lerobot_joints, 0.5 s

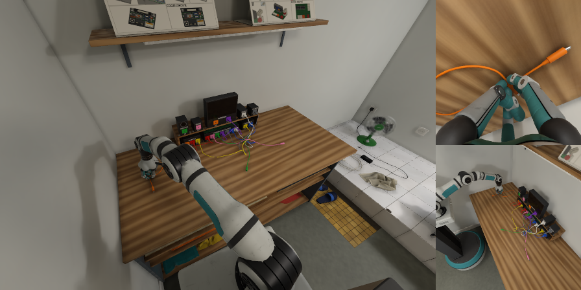R joints -19 71 48 7 59 -75, 742 265 19, 0 12 -99, 0 99 12, 27, tips 0 28 99, 8 -3 148, 10 15 148, -12 14 148, -10 -3 149. Torso joints 683. Base. Camera 20 155 835, 67 -30 -68, -41 -91 0
{"j1.pos": -19.0, "j2.pos": 70.6, "j3.pos": 48.1, "j4.pos": 7.3, "j5.pos": 59.2, "j6.pos": -74.6, "grip.pos": 17, "thumb_x.pos": 0.0, "thumb_y.pos": 27.9, "thumb_z.pos": 98.9, "index_x.pos": 8.1, "index_y.pos": -2.7, "index_z.pos": 147.7, "middle_x.pos": 10.2, "middle_y.pos": 14.9, "middle_z.pos": 148.1, "ring_x.pos": -12.2, "ring_y.pos": 14.2, "ring_z.pos": 147.5, "little_x.pos": -9.9, "little_y.pos": -3.3, "little_z.pos": 148.6, "t1.pos": 682.9, "forward.pos": 0.0, "left.pos": 0.0, "turn_left.pos": 0.0}

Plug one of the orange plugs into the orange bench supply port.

{"j1.pos": -19.1, "j2.pos": 69.2, "j3.pos": 48.9, "j4.pos": 7.3, "j5.pos": 59.7, "j6.pos": -74.4, "grip.pos": 8, "thumb_x.pos": 0.0, "thumb_y.pos": 27.8, "thumb_z.pos": 99.6, "index_x.pos": 2.7, "index_y.pos": -1.1, "index_z.pos": 145.0, "middle_x.pos": 1.5, "middle_y.pos": 13.6, "middle_z.pos": 145.3, "ring_x.pos": -2.4, "ring_y.pos": 9.5, "ring_z.pos": 143.0, "little_x.pos": -4.8, "little_y.pos": -2.3, "little_z.pos": 146.1, "t1.pos": 683.0, "forward.pos": 0.0, "left.pos": 0.0, "turn_left.pos": 0.0}
